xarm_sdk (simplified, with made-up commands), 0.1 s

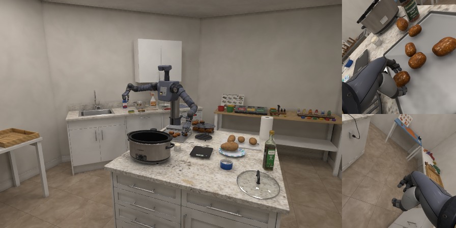R 521 -290 288, 0 -1 -100, 97 26 0, 22, tips 15 21 124, 15 73 126, 7 43 74, -10 40 66, -21 39 59. L 417 656 29, 0 0 -100, -96 -29 0, 49, tips 15 -15 124, 24 -79 125, 7 -79 125, -10 -40 66, -21 -39 60. Base. Camera 1956 1990 715, -69 -69 -22, -71 71 0
right.set_servo_cartesian([520.5, -290.4, 288.2, -179.8, 0.3, 105.0])
right.set_gripper_position(192)
right.move_thumb(15.1, 21.4, 124.1)
right.move_index(15.0, 72.9, 125.8)
right.move_middle(6.6, 43.2, 74.3)
right.move_ring(-10.0, 39.9, 65.8)
right.move_little(-21.1, 39.3, 59.2)
left.set_servo_cartesian([416.8, 656.1, 29.3, 180.0, -0.3, -72.9])
left.set_gripper_position(436)
left.move_thumb(15.3, -14.8, 124.0)
left.move_index(23.6, -78.6, 125.1)
left.move_middle(6.6, -79.5, 125.3)
left.move_ring(-9.7, -40.1, 65.8)
left.move_little(-21.0, -38.8, 59.6)
base.move(0.0, 0.0, 0.0)

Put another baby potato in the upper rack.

right.set_servo_cartesian([520.4, -290.6, 288.2, -179.8, 0.3, 105.0])
right.set_gripper_position(194)
right.move_thumb(15.1, 21.5, 124.1)
right.move_index(14.9, 72.7, 125.8)
right.move_middle(6.6, 43.3, 74.5)
right.move_ring(-10.0, 39.8, 65.7)
right.move_little(-21.6, 39.2, 58.7)
left.set_servo_cartesian([416.3, 655.9, 26.4, 180.0, -0.2, -72.9])
left.set_gripper_position(439)
left.move_thumb(15.5, -14.5, 124.0)
left.move_index(23.6, -77.9, 125.1)
left.move_ring(-9.8, -40.0, 65.7)
left.move_little(-20.8, -38.8, 59.7)
base.move(0.0, 0.2, 0.0)
